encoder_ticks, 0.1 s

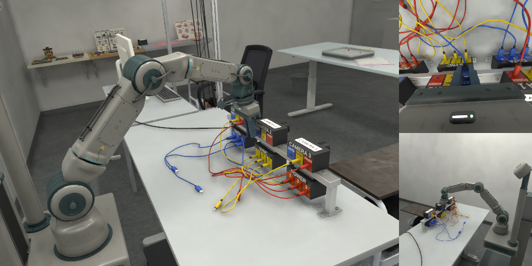R joints -7 38 8 70 -10 64 17, 689 112 139, 16 -3 -99, 1 100 -3, 16. Torso joints 344. Base. Camera 167 -804 609, 30 87 -40, 93 -37 -9
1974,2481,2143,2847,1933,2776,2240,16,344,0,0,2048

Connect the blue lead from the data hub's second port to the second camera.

1975,2488,2142,2837,1933,2769,2239,0,344,0,0,2048
